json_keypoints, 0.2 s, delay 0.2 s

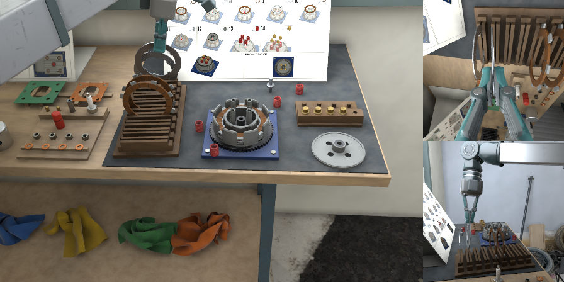R 786 -321 155, 10 23 -97, -99 -9 -12, 1. Base. Camera -12 -528 581, 74 10 -66, 9 -99 -5
{"arm": {"points": [774.0, -348.8, 270.9, 796.5, -320.1, 156.1, 775.5, -322.0, 153.4]}, "base": [0.0, 0.0, 0.000]}

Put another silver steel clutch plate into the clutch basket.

{"arm": {"points": [695.0, -429.6, 259.9, 751.8, -390.0, 161.4, 733.8, -392.4, 152.2]}, "base": [-0.1, 0.0, 0.000]}
